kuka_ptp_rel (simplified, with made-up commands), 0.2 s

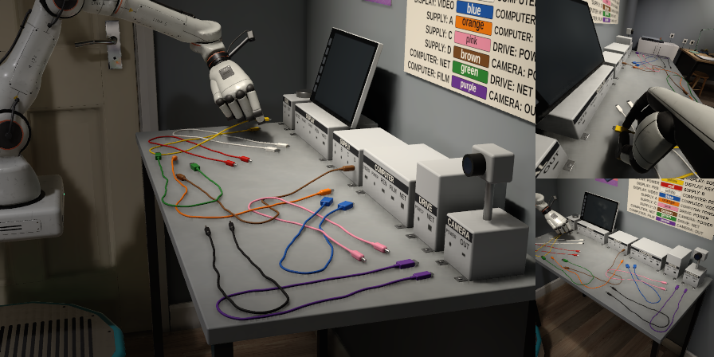R joints -17 23 91 -72 81 118, 719 19 839, 44 -5 -90, -9 -100 1, 0, tips 24 53 154, 26 80 156, 9 64 90, -14 61 80, -31 59 72. Torso joints 290. Base. Camera 262 -1905 1327, 23 92 -31, 97 -24 -1

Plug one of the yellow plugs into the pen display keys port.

PTP_REL {A1 0.61, A2 2.95, A3 -3.69, A4 0.10, A5 0.08, A6 -1.03}
